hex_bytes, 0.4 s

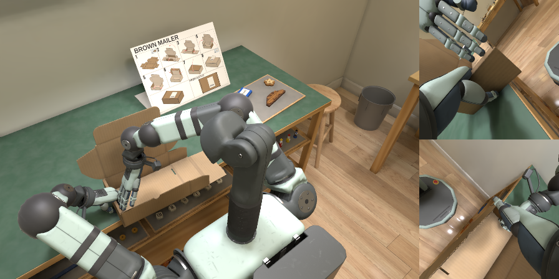R -187 840 637, 44 88 20, -73 48 -50, 25, tips 47 87 62, 22 121 81, 4 128 87, -15 121 82. L -297 938 634, 14 99 9, -79 16 -59, 6, tips 13 -33 104, 18 -50 105, 3 -52 105, -11 -56 102. Base. Camera 1753, 1 70 72, 100 -1 0

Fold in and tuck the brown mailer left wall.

8087E57C0800800800AC18008008008008008008017E4840800800800800800800800800800FFF8266EB74D7F98A87AF80C85B7CF80183A7F3800800800
